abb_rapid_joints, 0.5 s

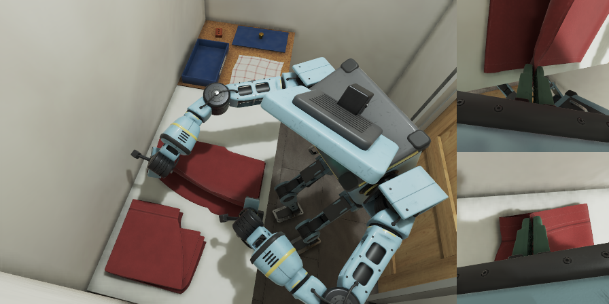R joints 122 19 -108 54 -115 92 -115, 691 -320 53, 14 -62 -77, -50 -72 49, 4. L joints 112 33 -88 106 112 -68 32, 410 22 62, -34 -47 -81, -47 -66 58, 4. Torso joints 356. Base. Camera 638 330 1059, -21 -48 -85, -92 39 0
T_ROB_R: MoveAbsJ [121.5,18.9,-108.5,54.4,-114.9,92.1,-114.6], vmax, fine, tool0;
T_ROB_R: g_MoveTo 3.9;
T_ROB_L: MoveAbsJ [111.6,32.7,-88.4,106.3,111.5,-68.1,32.2], vmax, fine, tool0;
T_ROB_L: g_MoveTo 4.3;
Set_torso [356.1];
Set_base [0.0,0.0,0.0];

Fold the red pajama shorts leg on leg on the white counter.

T_ROB_R: MoveAbsJ [119.9,15.3,-109.5,48.8,-115.3,92.3,-116.8], vmax, fine, tool0;
T_ROB_R: g_MoveTo 0.0;
T_ROB_L: MoveAbsJ [110.0,33.1,-89.2,105.3,110.7,-67.3,30.2], vmax, fine, tool0;
T_ROB_L: g_MoveTo 0.0;
Set_base [0.0,0.1,0.0];
